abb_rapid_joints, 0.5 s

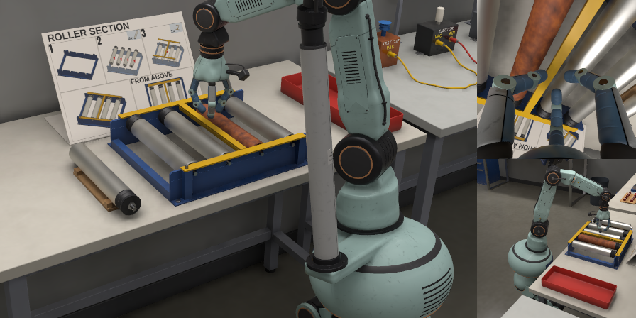R joints -16 -1 107 -3 64 -63, 374 106 130, -1 0 -100, 17 99 0, 28, tips 0 -24 145, 18 11 145, -18 11 145. Torso joints 145. Base. Camera -911 1292 953, 62 -62 -48, -69 -72 4
MoveAbsJ [-16.5,-1.4,107.1,-3.5,63.6,-62.7], vmax, fine, tool0;
g_MoveTo 28.2;
Set_thumb [0.0,-23.8,145.4];
Set_index [18.4,10.6,144.9];
Set_middle [-18.4,10.7,144.9];
Set_torso [144.9];
Set_base [0.0,0.0,0.0];

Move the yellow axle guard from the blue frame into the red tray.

MoveAbsJ [-16.0,2.4,110.8,-3.7,55.8,-62.6], vmax, fine, tool0;
g_MoveTo 37.3;
Set_thumb [0.0,-26.4,146.8];
Set_index [23.2,13.3,146.3];
Set_middle [-23.2,13.3,146.3];
Set_base [0.1,0.0,0.0];
